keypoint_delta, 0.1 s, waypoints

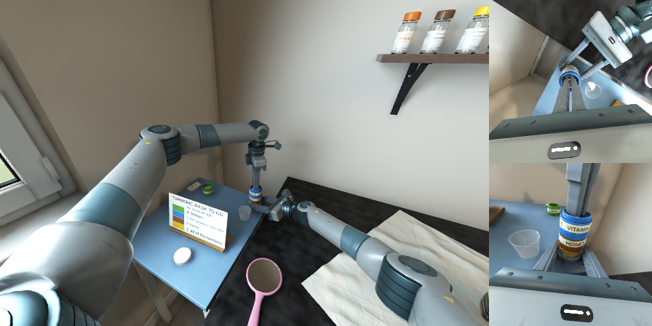R 52 599 654, -71 34 61, 65 0 76, 57. L 49 504 654, 0 100 0, 19 0 -98, 6. Base. Camera 617, 0 51 86, 100 0 0

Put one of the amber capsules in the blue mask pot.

R500500500506500508493500492 L500503500501500496499500505 B500500500
